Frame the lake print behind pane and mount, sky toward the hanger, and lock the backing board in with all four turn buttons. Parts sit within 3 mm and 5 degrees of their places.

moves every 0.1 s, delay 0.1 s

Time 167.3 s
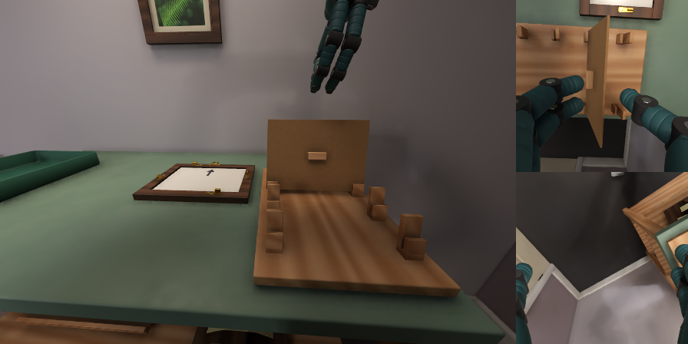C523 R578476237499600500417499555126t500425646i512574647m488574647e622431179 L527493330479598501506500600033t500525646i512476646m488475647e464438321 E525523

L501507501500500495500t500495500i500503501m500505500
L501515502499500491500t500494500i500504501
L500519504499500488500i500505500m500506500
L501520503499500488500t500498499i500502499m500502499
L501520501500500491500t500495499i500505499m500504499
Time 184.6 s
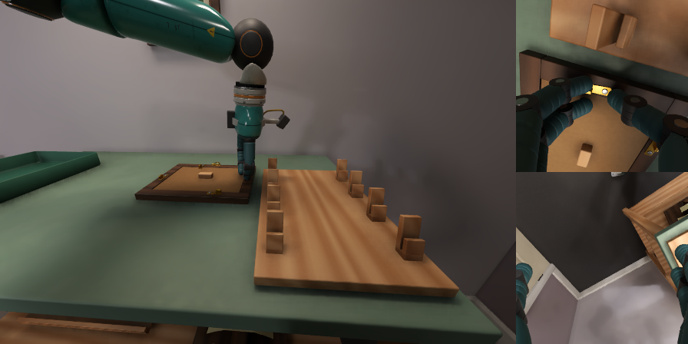C523 R578476237499600500417499555126t500425646i512574647m488574647e622431179 L494538341493599509520511403013t500514643i512483646m488484647e426462325 E525523

L494513497499464501500t500506504
L494513497499464501500t500508504
L494514496499465501500t500509504
L494514496498468501500t500510504i500502500
L495514497498480502500
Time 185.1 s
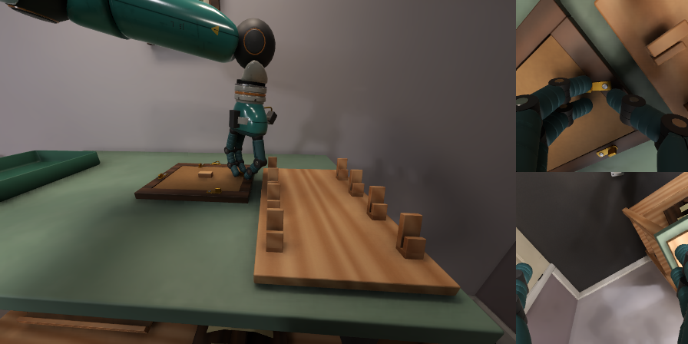C523 R578475237499600500417499555126t500425646i512574647m488574647e622431179 L493537340490599503574510433012t500513644i512483646m488484647e427462326 E525523

L495514498499492502500t500511504
Lt500512505
Lt500513505
L496514498498497502500i500501501
L496514497498487502500t500514505
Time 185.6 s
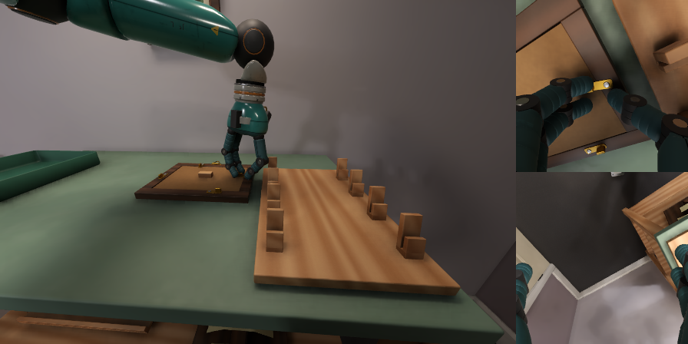C523 R578475237499600500417499555126t500425646i512574647m488574647e622431179 L493537340490599502581509442013t500514644i512484646m488484647e427463326 E525523

L496514496499478502500i500501501
L496514496499483502500t500515505
L496513497t500515505
L496506499499504502500t500516505i500499501
L495497499499509502500i500498501e501494500
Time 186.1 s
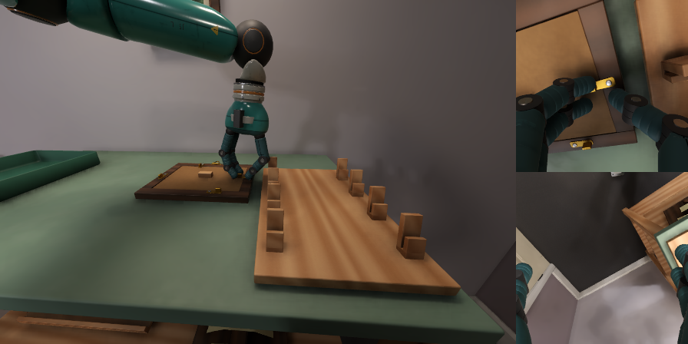C523 R578475237499600500417499555126t500425646i512574647m488574647e622431179 L493537339490599499591509460013t500515645i512486647m488484647e426463325 E525523

L495490496498505501500t500515504
L495485492498497500500t500510502i500499500
L489486485496486498500t500495499
L482493477494477497500t500489497
L479498474492472496500t500488497
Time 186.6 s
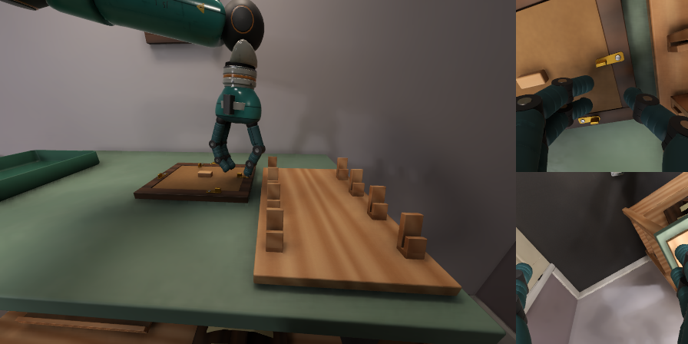C523 R578475237499600500417499555126t500425646i512574647m488574647e622431179 L488531334492599494594506467026t500527649i512484647m488484647e422459324 E525523

L478499472492471495500t500492497i500500499
L479500473493473495500
L482500477494476496500
L490500486496485498500
hold
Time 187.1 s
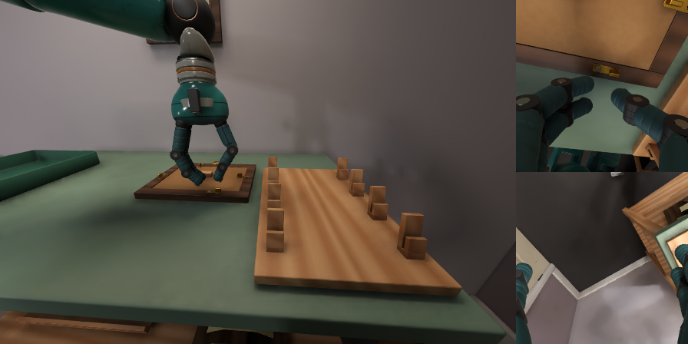C523 R578475237499600500417499555126t500425646i512574647m488574647e622431179 L479531321505598482599497511016t500517645i512485646m488484647e404457316 E525523

L500501500499500500500
hold
hold
L500500500
hold
L500506500
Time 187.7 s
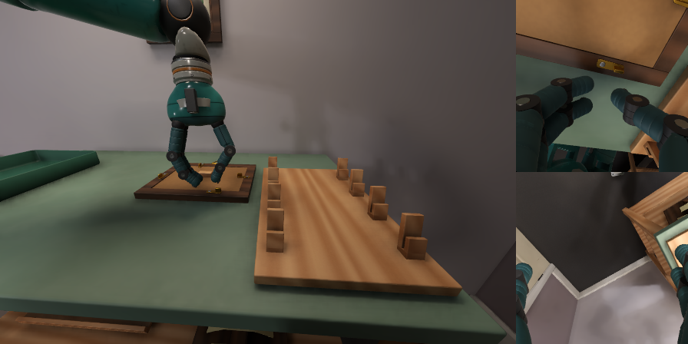C523 R578475237499600500417499555126t500425646i512574647m488574647e622431179 L478531320506598480599497516016t500517645i512485646m488484647e403457315 E525523

L501516500
L500522499500499500500e505506503
L500521500500498500500
L500514501500490500500
L501513503500478500500i500499502
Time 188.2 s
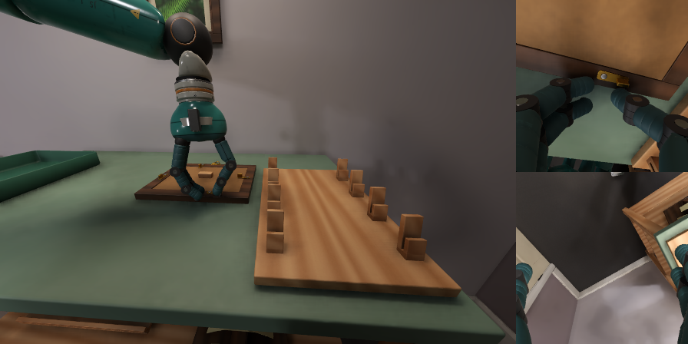C523 R578475237499600500417499555126t500425646i512574647m488574647e622431179 L478538320506598481598497519015t500517645i512485644m488484647e404459316 E525523

L502512505500469499500i500498503
L502512506499465499500i500495503m500501499
L501511507499464499500
L500511507499463499500m500501500
L499511507499463499500
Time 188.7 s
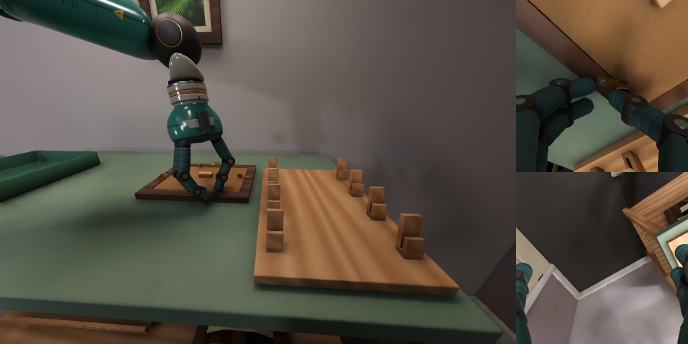C523 R578476237499600500417499555126t500425646i512574647m488574647e622431179 L479538322515598487577497564012t500514644i512486643m488485646e400458314 E525523

L498511507499464499500e494500496
L497510506499472499500e497499497
hold
L498510503
hold
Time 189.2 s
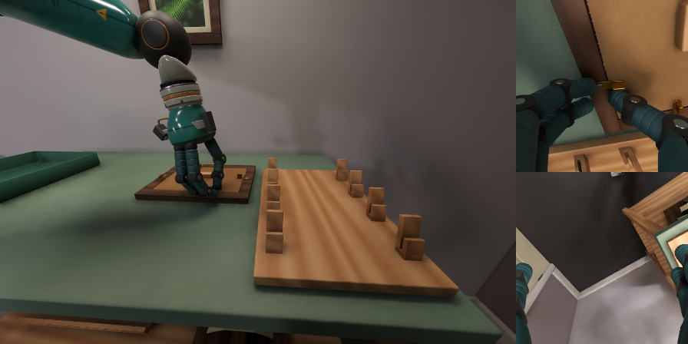C523 R578476237499600500417499555126t500425646i512574647m488574647e622431179 L479538324520598496536497593011t500514644i512486642m488485647e397457312 E525523

L498510503500499500500
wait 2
L497510504500492499500
L497510504500486499500
L497510504500489500500
L497509503
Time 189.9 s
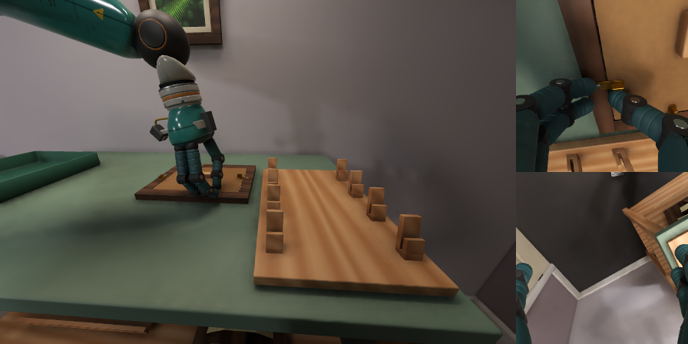C523 R578476237499600500417499555126t500425646i512574647m488574647e622431179 L479538324521598498526496597011t500514644i512487642m488484647e397457311 E525523

L498501502499504500500
L498493502499509500500
L496487503500507500500
L491483505500501500500
L481487510499496502500i500502501m500499500
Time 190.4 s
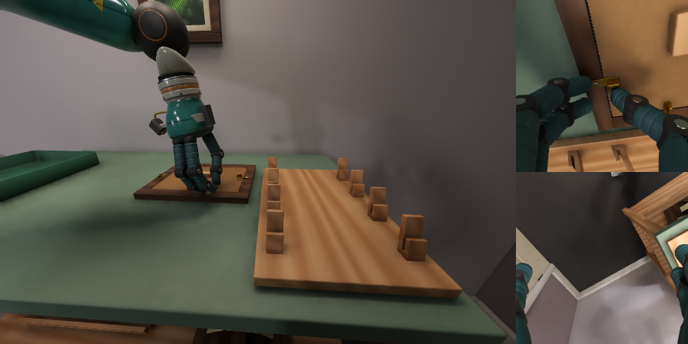C523 R578476237499600500417499555126t500425646i512574647m488574647e622431179 L478535324520598496531498595016t500516645i512482646m488485647e396456310 E525523

L470494517497494504500
L464499521496492505500
L461500522496491506500
L461500522497491506500
L462500522497492506500
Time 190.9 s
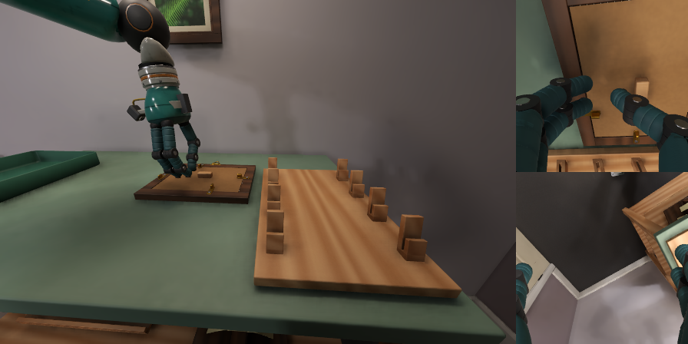C523 R578476237499600500417499555126t500425646i512574647m488574647e622431179 L462532333514599493519504598016t500517645i512484647m488484647e390452304 E525523

L465500520497492505500
L470500517497493505500
L482500510
L494500503
hold
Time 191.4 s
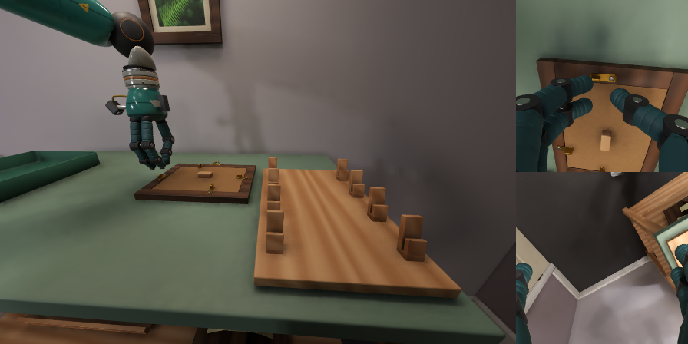C523 R578476237499600500417499555126t500425646i512574647m488574647e622431179 L446532342506599489506510599016t500517645i512484647m488484647e388451301 E525523

hold
L501511501
L501522502
L501524502500499500500e506504506
L501518501500496500500e504504505
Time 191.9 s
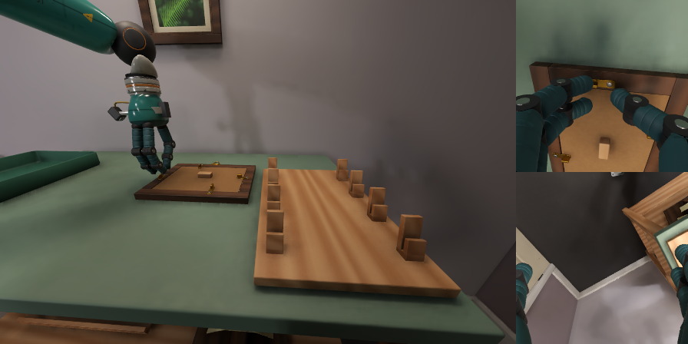C523 R578476237499600500417499555126t500425646i512574647m488574647e622431179 L445536343506599489507510599016t500517645i512484647m488484647e388453303 E525523

L502513500500485500500e501502501
L503513499499474500500t500504502i500501500
L503513500498467499500
L503513500498465499500t500505503
L503513500499464499500t500506503
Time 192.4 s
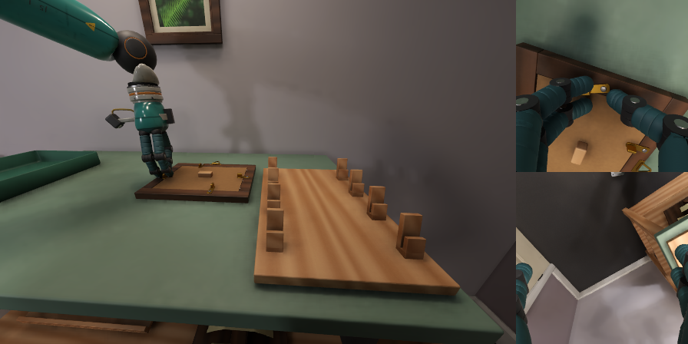C523 R578475237499600500417499555126t500425646i512574647m488574647e622431179 L446538345509599493474509596011t500513643i512484646m488484647e388452303 E525523

L504512501499464499500t500508505
L503512501499465499500t500509505i500500502
L503513501499468499500t500510505i500499502
L502513500499480499500i500498502
Lt500511505
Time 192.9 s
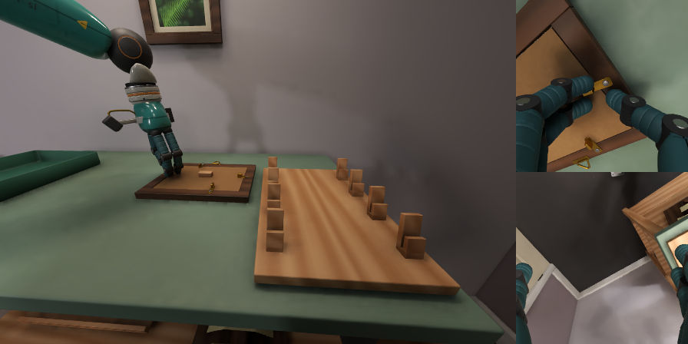C523 R578475237499600500417499555126t500425646i512574647m488574647e622431179 L447538346511599500426508567011t500512643i512484646m488484647e387451302 E525523

L501513499t500511505
Lt500512505
Lt500513506
L501512499t500514506i500497501
L501505498498505499500t500514506
L501498497498510499500t500515506
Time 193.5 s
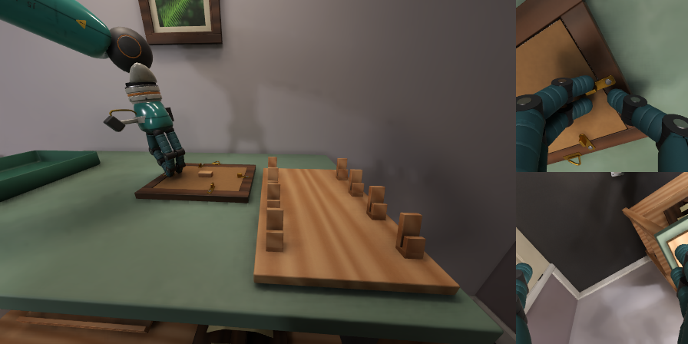C523 R578475237499600500417499555126t500425646i512574647m488574647e622431179 L448537346511599501419508558013t500514644i512484647m488484647e387451302 E525523

L500498499499508499500i500500499
Lt500512504i500501499
L499501500500501499500t500510502
Lt500507502
Lt500505501
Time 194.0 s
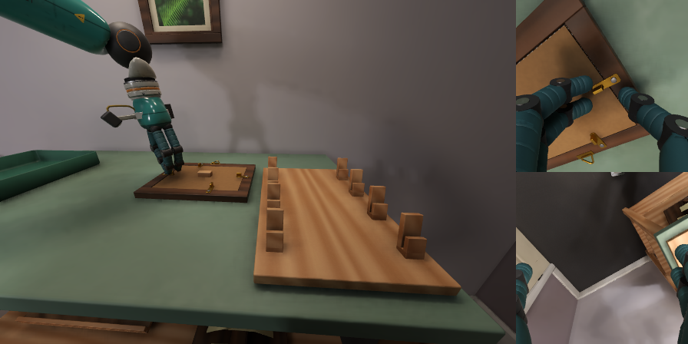C523 R578475237499600500417499555126t500425646i512574647m488574647e622431179 L448536345512599499425510565024t500525649i512484647m488484647e387451301 E525523

L500501501t500503500
Lt500502500
L500501500500500500500t500500499
R500500500 Lt500498499
Lt500497499
L499501500t500493498
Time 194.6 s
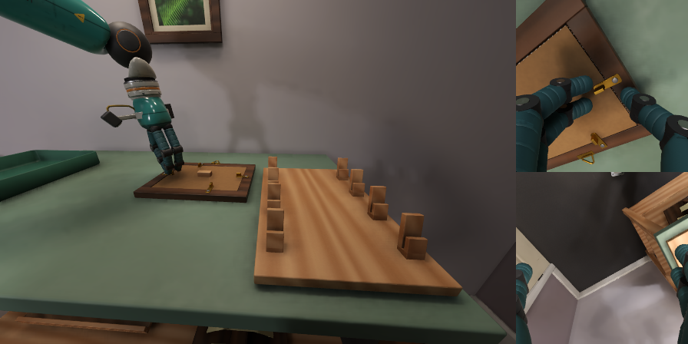C523 R578475237499600500417499555126t500425646i512574647m488574647e622431179 L448536345512599499425510565025t500525648i512484647m488484647e387451301 E525523

Lt500493498
L498501500t500494498
L499501499
hold
L500501500
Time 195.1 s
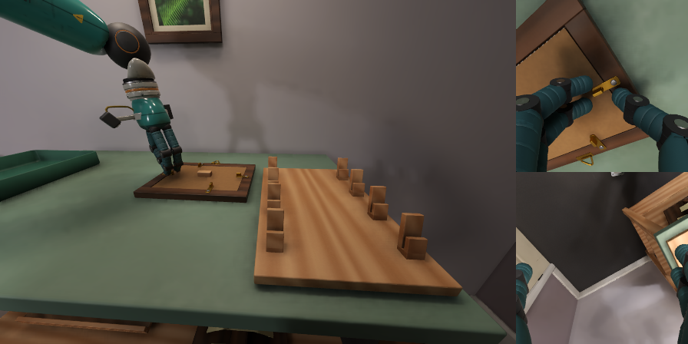C523 R578475237499600500417499555126t500425646i512574647m488574647e622431179 L448536345512599499425510565017t500518646i512484647m488484647e387451301 E525523

hold
L500494499t500508500i500492500m500492500
L499482496499501501500t500516500i500484500m500484500
R500500500 L496472488500504502500t500523500i500477500m500477500
L493466478501507503500t500526500i500473500m500473500
L490465469501510505500t500520499m500479499
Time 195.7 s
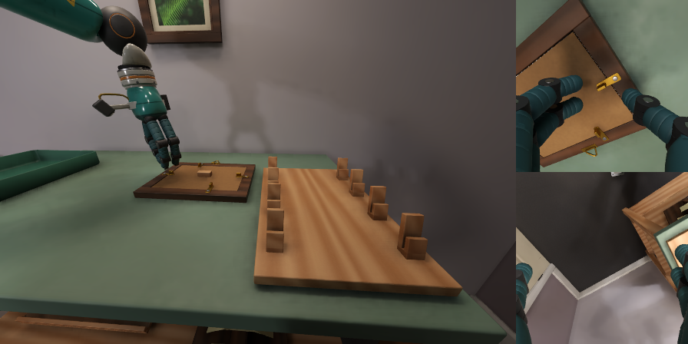C523 R578475237499600500417499555126t500425646i512574647m488574647e622431179 L447530343511599498427509567043t500531646i512471647m488471647e385448298 E525523

L488468462501512505500m500487499
L487475460501512505500i500494499
L487481461501511505500m500498500
L491488471500508504500
L496495486
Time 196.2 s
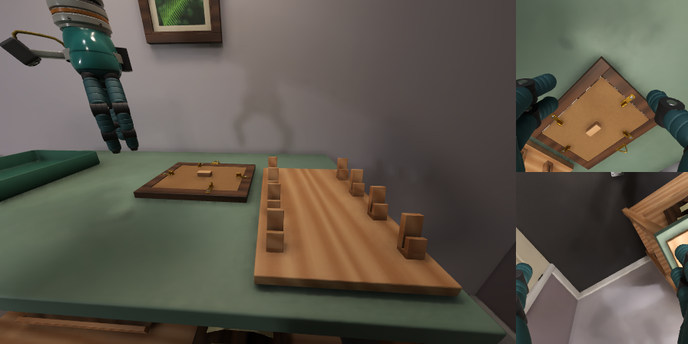C523 R578475237499600500417499555126t500425646i512574647m488574647e622431179 L441514324502600500441501581083t500551645i512450646m488451646e378440284 E525523

hold
hold
hold
hold
hold
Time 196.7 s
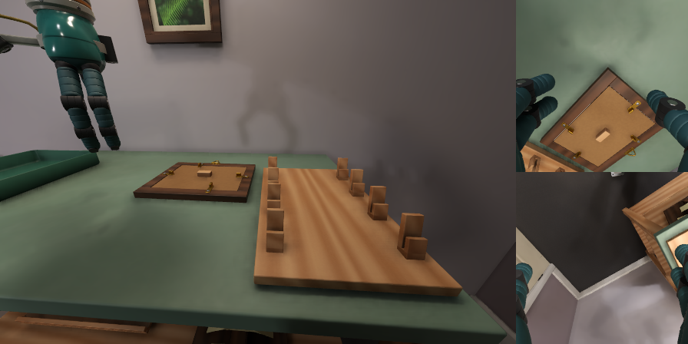C523 R578475237499600500417499555126t500425646i512574647m488574647e622431179 L440513320500600500444500583084t500551645i512450646m488450647e377440281 E525523

hold
hold
hold
hold
hold
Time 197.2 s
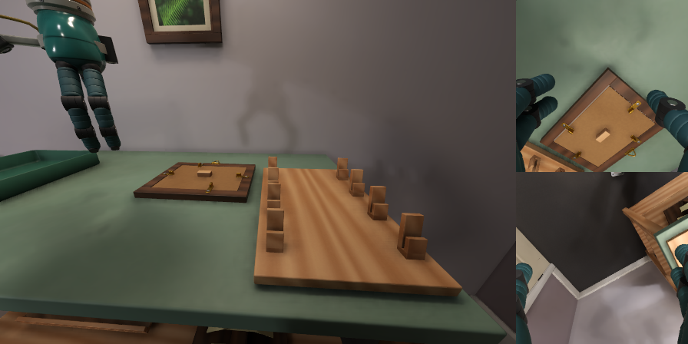C523 R578475237499600500417499555126t500425646i512574647m488574647e622431179 L440513320500600500444500583084t500551645i512450646m488450647e377440281 E525523

hold
hold
hold
hold
hold
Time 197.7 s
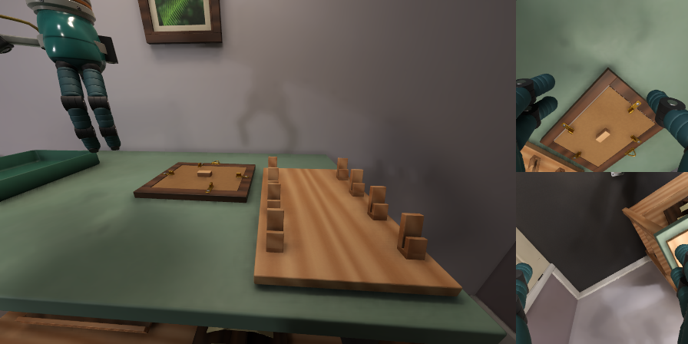C523 R578475237499600500417499555126t500425646i512574647m488574647e622431179 L440513320500600500444500583084t500551645i512450646m488450647e377440281 E525523

done
